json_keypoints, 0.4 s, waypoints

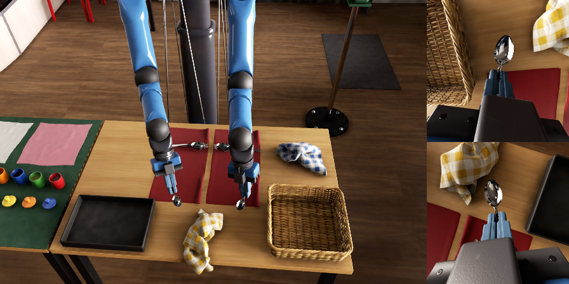R 697 13 122, 38 17 -91, 47 -88 3, 5. L 692 268 122, 19 11 -98, -30 -94 -16, 5. Base. Camera 1457 268 1156, -69 -9 -72, -10 99 -3
{"right": {"points": [651.3, -7.5, 231.6, 690.7, 24.0, 122.0, 702.5, 1.9, 122.8]}, "left": {"points": [669.8, 254.9, 239.1, 688.4, 255.8, 119.9, 696.0, 279.4, 123.9]}, "base": [0.0, 0.0, 0.000]}

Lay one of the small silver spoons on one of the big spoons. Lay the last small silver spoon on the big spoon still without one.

{"right": {"points": [568.9, -19.8, 222.0, 590.6, 16.0, 109.1, 606.1, 3.2, 109.8]}, "left": {"points": [580.2, 240.0, 226.7, 590.0, 237.1, 106.7, 603.9, 251.8, 109.2]}, "base": [0.0, -0.1, 0.000]}
